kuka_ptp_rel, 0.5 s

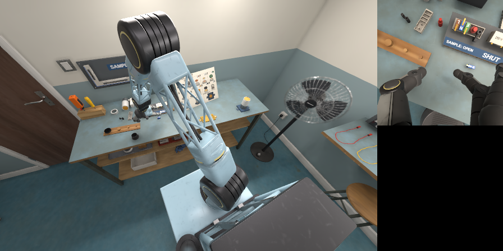R joints -19 36 -2 113 -1 7 98, 753 200 112, 41 10 -91, 18 -98 -3, 65, tips 0 -46 176, 30 124 157, 0 43 178, -30 124 157. Torso joints 564. Base. Camera 8 171 858, 55 -27 -79, -43 -90 0

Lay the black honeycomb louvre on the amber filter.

PTP_REL {A1 -8.96, A2 5.79, A3 -1.38, A4 -9.14, A5 1.26, A6 1.69, A7 -0.26}
GRIP(65.8)
